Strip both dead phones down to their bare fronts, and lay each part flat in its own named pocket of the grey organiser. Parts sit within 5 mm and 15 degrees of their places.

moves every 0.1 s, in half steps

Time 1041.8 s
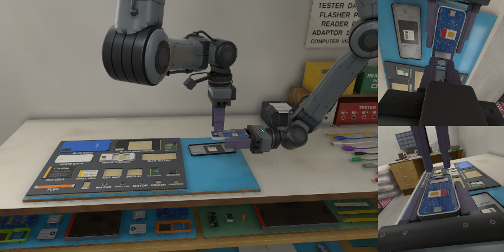C524 R527601452401499490490500599049e617525451 L522593451501600500511500401020e479525377

L501512498500502500500
L502522496
L499522497
L501516498
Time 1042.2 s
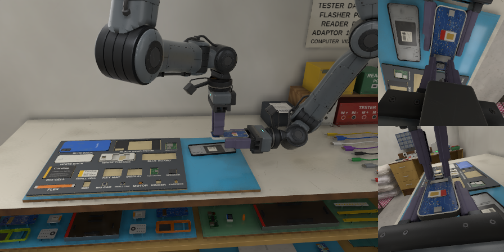C524 R527601452401499490490500599049e617525451 L522596451501600500510500400020e475525379

L501510498
L500506500
hold
R500498500 L500502500
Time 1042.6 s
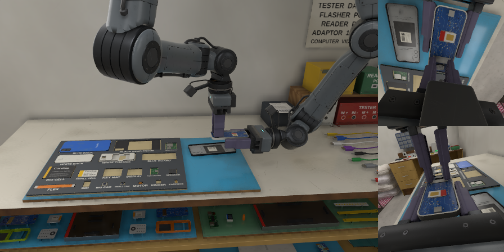C524 R527602452401500490490500599049e617525450 L522598451501600500510499400020e474525380

L500500500499500502492
hold
L500502500
L500502500
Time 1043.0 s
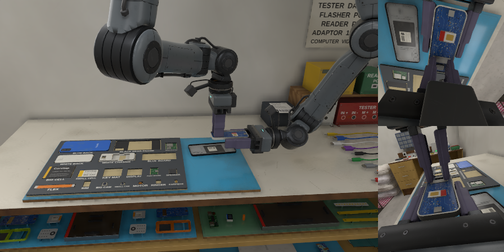C524 R527601451401500490490500599049e618525450 L522598451500600499510499401015e475525380

hold
hold
hold
L500500500500500500497
hold
